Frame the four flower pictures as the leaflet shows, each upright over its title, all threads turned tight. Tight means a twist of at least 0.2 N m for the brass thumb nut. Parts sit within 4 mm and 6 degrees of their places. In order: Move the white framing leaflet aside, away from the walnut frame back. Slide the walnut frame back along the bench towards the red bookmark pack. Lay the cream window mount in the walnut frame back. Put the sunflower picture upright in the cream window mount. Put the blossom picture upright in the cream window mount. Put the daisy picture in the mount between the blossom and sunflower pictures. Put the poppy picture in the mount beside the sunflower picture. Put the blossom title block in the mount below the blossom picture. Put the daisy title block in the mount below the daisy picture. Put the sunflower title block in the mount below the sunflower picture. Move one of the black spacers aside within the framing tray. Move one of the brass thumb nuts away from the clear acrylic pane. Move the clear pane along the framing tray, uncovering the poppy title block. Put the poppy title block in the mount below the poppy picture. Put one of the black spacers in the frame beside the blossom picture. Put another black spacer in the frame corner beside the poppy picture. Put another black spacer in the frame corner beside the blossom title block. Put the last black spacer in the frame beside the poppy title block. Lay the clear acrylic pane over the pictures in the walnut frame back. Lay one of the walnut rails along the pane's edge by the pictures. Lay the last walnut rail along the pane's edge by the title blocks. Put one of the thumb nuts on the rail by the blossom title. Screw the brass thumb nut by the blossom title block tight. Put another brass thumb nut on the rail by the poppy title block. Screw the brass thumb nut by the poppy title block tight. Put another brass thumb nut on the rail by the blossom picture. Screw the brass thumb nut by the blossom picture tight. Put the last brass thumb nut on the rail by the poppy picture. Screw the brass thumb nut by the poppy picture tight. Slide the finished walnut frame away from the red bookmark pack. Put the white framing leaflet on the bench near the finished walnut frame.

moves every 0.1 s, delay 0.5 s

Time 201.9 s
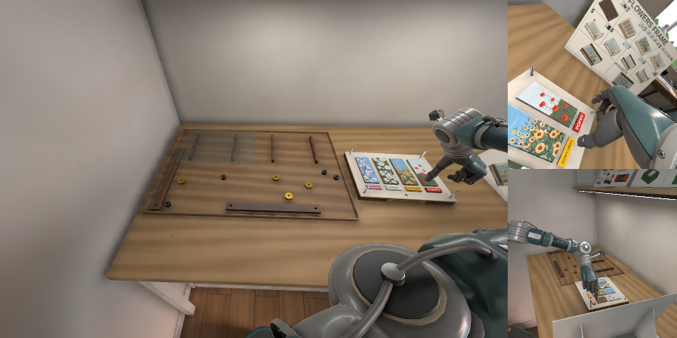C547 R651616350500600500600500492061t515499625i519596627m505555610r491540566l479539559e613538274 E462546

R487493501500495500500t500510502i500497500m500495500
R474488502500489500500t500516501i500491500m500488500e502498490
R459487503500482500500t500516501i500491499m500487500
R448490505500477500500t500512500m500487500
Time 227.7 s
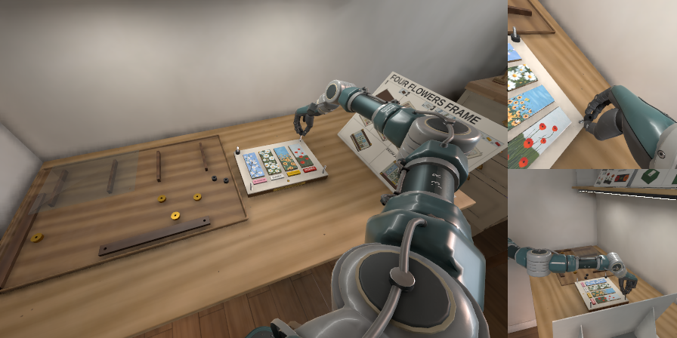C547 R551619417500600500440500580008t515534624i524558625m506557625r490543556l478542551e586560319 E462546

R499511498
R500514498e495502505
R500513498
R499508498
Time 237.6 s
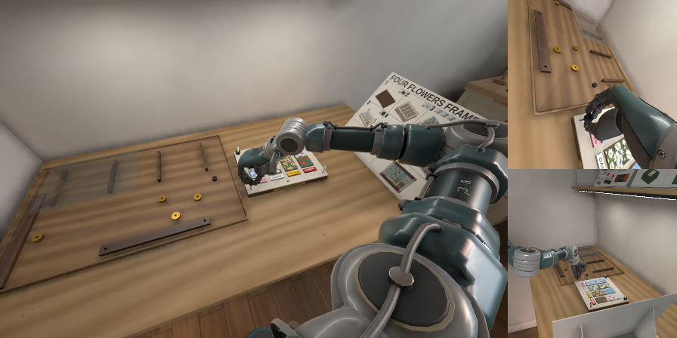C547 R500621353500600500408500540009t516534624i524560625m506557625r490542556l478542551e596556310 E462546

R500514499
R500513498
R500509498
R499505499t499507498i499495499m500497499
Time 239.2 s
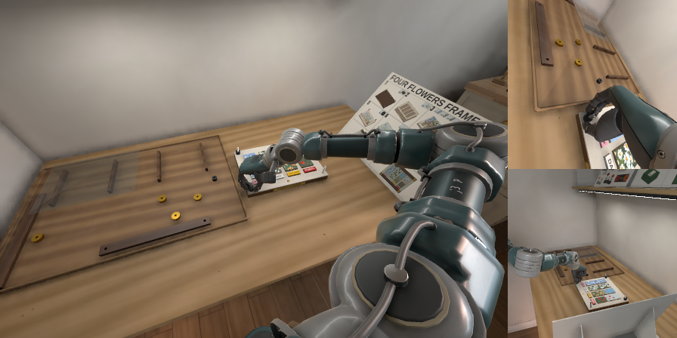C547 R500628353500600500408500540017t515530624i524564625m506561625r490542556l478542551e594557312 E462546

R499483499r500500502
R499483499r500500502l501500502
R500483499
R500483499l500500501
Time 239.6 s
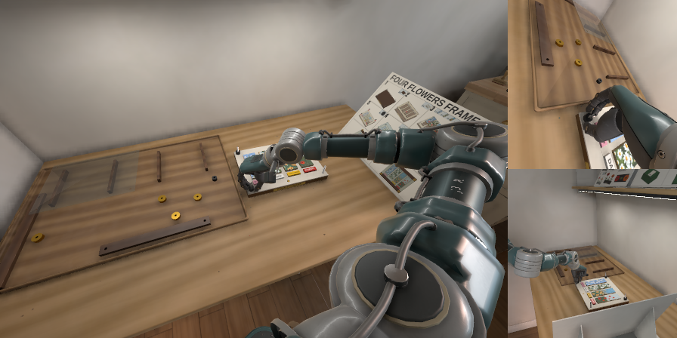C547 R500628353500600500408500540019t515530624i524564626m506564625r490540562l478540556e595557311 E462546

R500489498l500500501
hold
hold
R499500499
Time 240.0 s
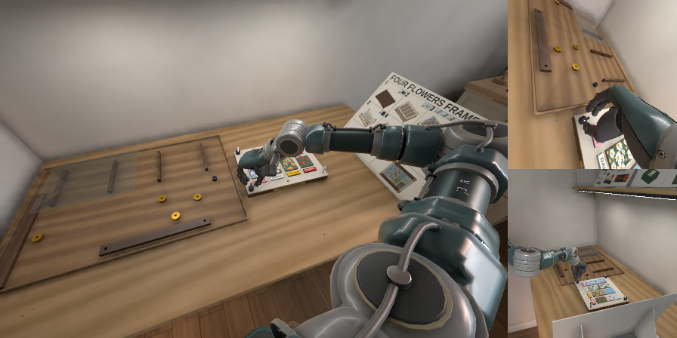C547 R500622353500600500408500540020t515529624i524564625m506564625r490541565l478540558e595556311 E462546

hold
hold
R494492501
R487485505500499500500t500497500i499503500m500503500
R474484510500498499500t500495500i499505500m500505500
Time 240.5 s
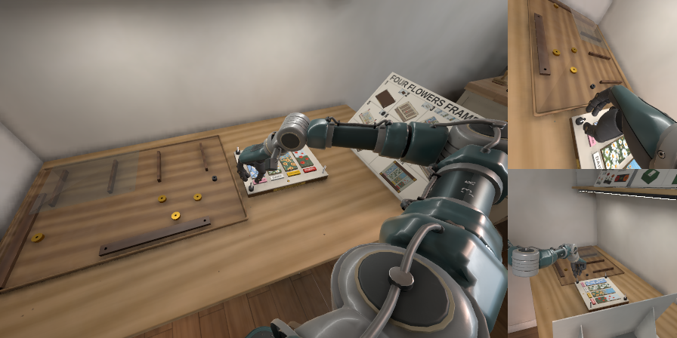C547 R500617353500600500409500540020t515529624i524564625m506564625r490541566l478539559e596555310 E462546

R463488515500497499500i500505500
R455494518500496500500e464507531
R453500520501496500500t500499500m500501500
R457509518501496500500
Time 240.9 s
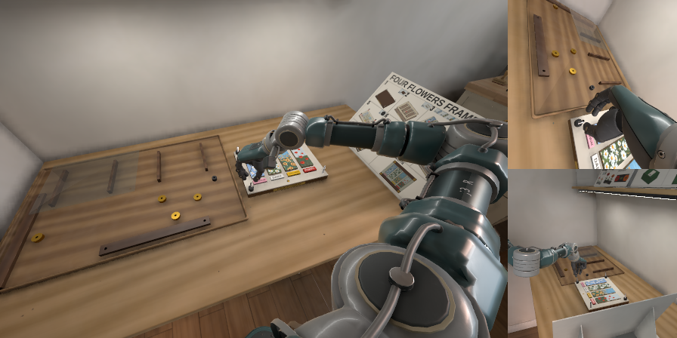C547 R499615354500600500408500540020t515529624i524564625m506564625r490541566l478539559e595555311 E462546

R464519514501497500500
R475524510501498501500
R484524506
R492521502500499500500
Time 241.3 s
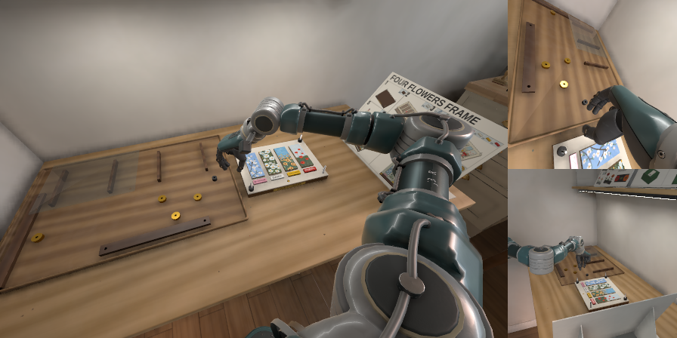C547 R485612359500600499407500536029t515525624i524569625m506569625r490541566l478539559e584559321 E462546

R496516500
R499509499
hold
hold
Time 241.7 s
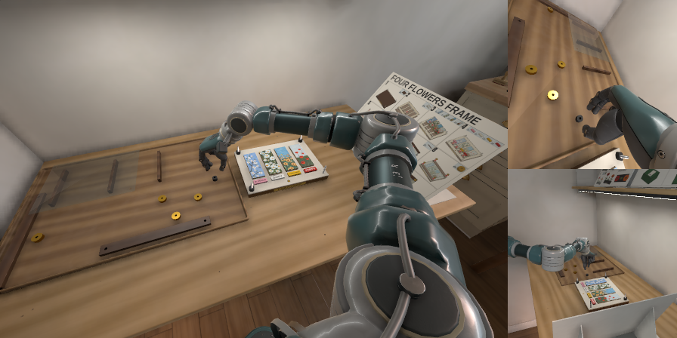C547 R469619367500600500405500532030t515524624i524570626m506569625r490541566l478539559e569563330 E462546

hold
R499507498
R498514498
R498516498
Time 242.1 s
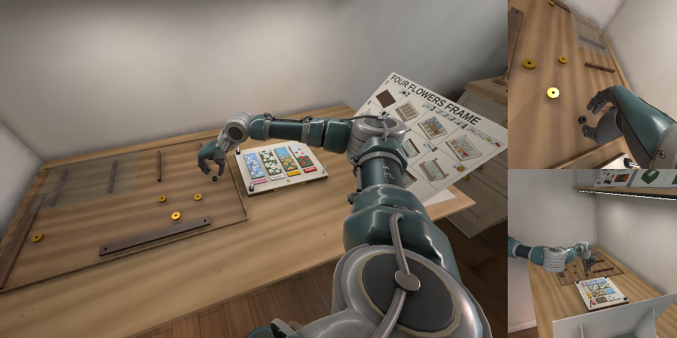C547 R467625367500600500405500531030t515524624i524570626m506569625r490541566l478539559e566566331 E462546

R499513498t500503500i500497500m500497500
R500509498t500505500i500494500m500495500
R500506499m500495500
R500502499t500504500i500494500m500495500
Rt500504500i500494500m500495500
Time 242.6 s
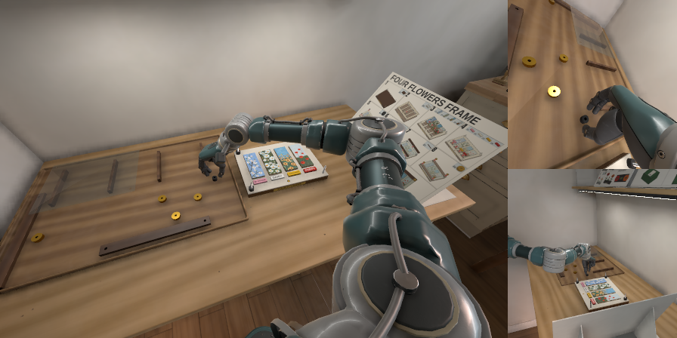C547 R467627367500600500405500531030t515524624i524570626m506569625r490541566l478539559e565567331 E462546

Ri500494500m500495500
Rt500504500i500494500m500495500
Rt500504500i500493500m500494500
Rt500499500i499493500m500499500
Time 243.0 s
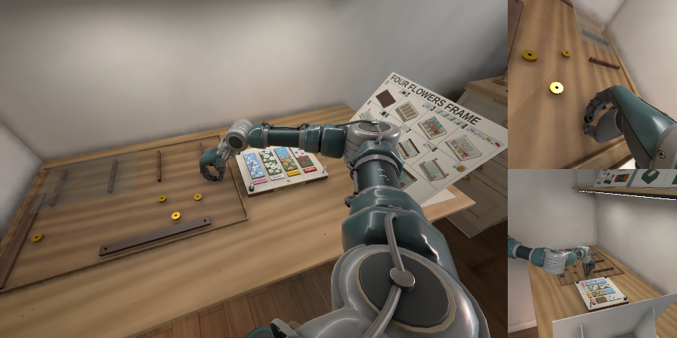C547 R467633367500600500405500531021t515529624i524565626m506565625r490541566l478539559e565569331 E462546

R500500498t500505498i499497498m500498498
R500492498t501510497i498497498m500497498r500500498l501500498
R501482499t501514496i499496497m500495498r500500497
R502473499501502500500i499495498r500500497l501500497e507488499
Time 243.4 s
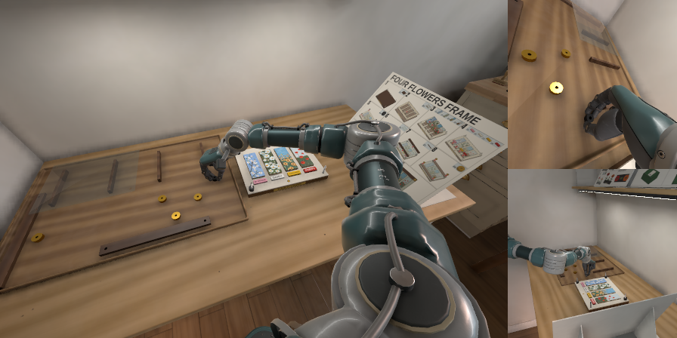C547 R467633367500600500405500531012t515532624i524559626m506559626r490541566l478539559e565569331 E462546

R506469498501504500500t501511497i499494498r500500497e510485498
R517468499500510500500m499494497r500500497l500500498
R530470500499516500500r500500497l500500498
R541474501500522500500
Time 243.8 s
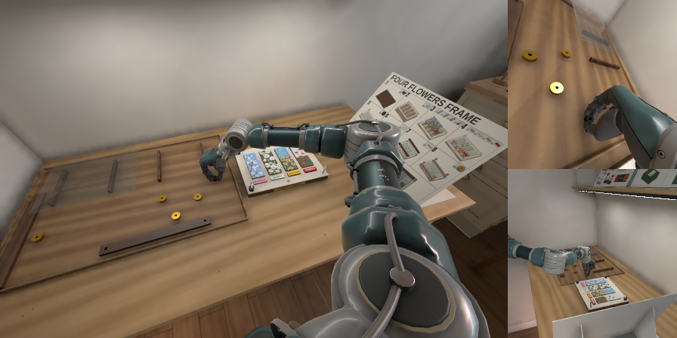C547 R467632367500600500405501531010t515532624i524556626m507558625r490541565l479539559e565568331 E462546

R548479501500526500500r500501497l500501498
R554486500500529500500
R558491501500531499500r500501497l500501498
R560495501500533499500
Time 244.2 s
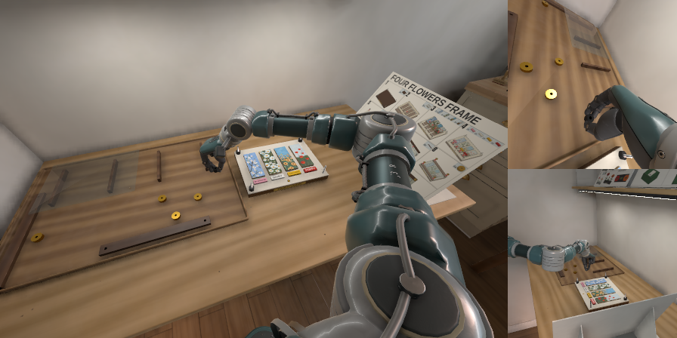C547 R471620367500600500407500538009t515534624i524557626m507558626r490541561l479540556e570563329 E462546

R560498501500533500500
R560500501499533500500m500495498r499501499l500501499
R561500501499534499500
R561500502500534499500
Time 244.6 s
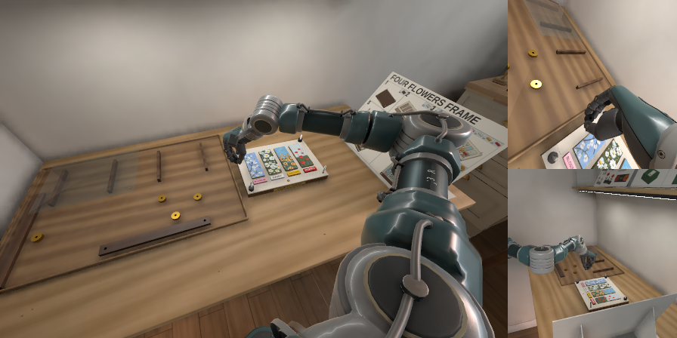C547 R491611368499600500428499569009t515533624i524556626m506558625r490541558l479540553e585558320 E462546

R560501502500533499500
R560503501500533499500e514495478
R559505501500532499500e511497481
R553508501500529500500e508497485
